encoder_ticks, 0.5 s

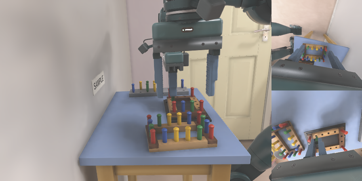R joints 100 23 -112 107 -86 71 -98, 399 -55 818, 0 0 -100, 0 -100 0, 11. L joints 104 46 -102 117 -83 84 -21, 399 168 891, 0 1 -100, 100 0 0, 80. Torso joints 305. Base. Camera 456 524 1001, 9 -95 -29, -99 -7 -7
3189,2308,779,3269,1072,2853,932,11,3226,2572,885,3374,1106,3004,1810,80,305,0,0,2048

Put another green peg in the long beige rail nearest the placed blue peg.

3180,2302,776,3264,1064,2846,936,0,3226,2572,885,3374,1106,3004,1810,80,305,0,0,2048
